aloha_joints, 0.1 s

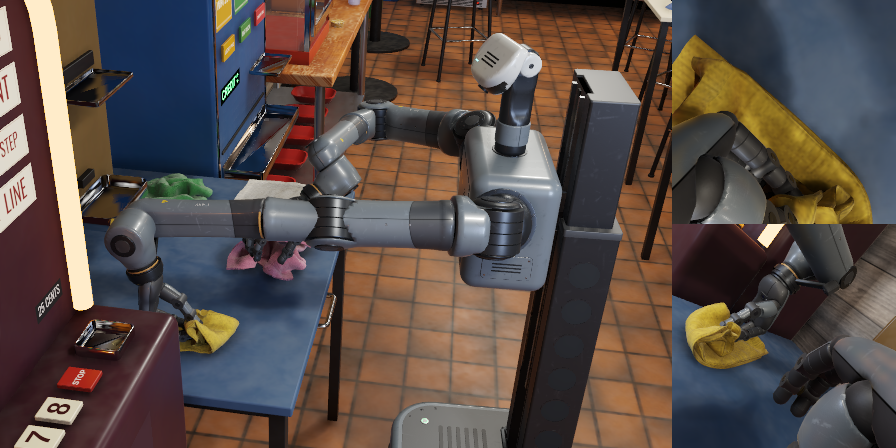R joints 67 52 -58 119 -142 54 -124, 518 73 834, 34 25 -91, 74 53 43, 48, tips 17 14 123, 26 79 125, 6 79 124, -16 80 121. L joints 90 25 -115 12 133 -102 10, 631 281 798, -81 -10 -58, -58 -9 81, 1, tips 13 -38 123, 24 -53 125, 6 -57 124, -13 -49 121. Torso joints 452. Base. Camera 279 1497 1705, 6 -87 -48, -100 -9 3
[1.579, 0.439, -2.000, 0.207, 2.329, -1.783, 0.168, 0.01, 0.013, -0.038, 0.123, 0.024, -0.053, 0.125, 0.006, -0.057, 0.124, -0.013, -0.049, 0.121, 1.164, 0.915, -1.018, 2.084, -2.482, 0.937, -2.167, 0.50, 0.017, 0.014, 0.123, 0.026, 0.079, 0.125, 0.006, 0.079, 0.124, -0.016, 0.080, 0.121, 0.452, 0.000, 0.000, 0.000]

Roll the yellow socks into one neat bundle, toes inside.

[1.556, 0.429, -1.828, 0.176, 2.158, -1.806, 0.166, 0.00, 0.021, -0.070, 0.107, 0.022, -0.033, 0.115, 0.006, -0.047, 0.119, -0.012, -0.049, 0.121, 1.164, 0.915, -1.018, 2.084, -2.481, 0.936, -2.168, 0.51, 0.017, 0.014, 0.123, 0.026, 0.079, 0.125, 0.006, 0.079, 0.124, -0.016, 0.080, 0.121, 0.453, 0.000, 0.000, 0.000]
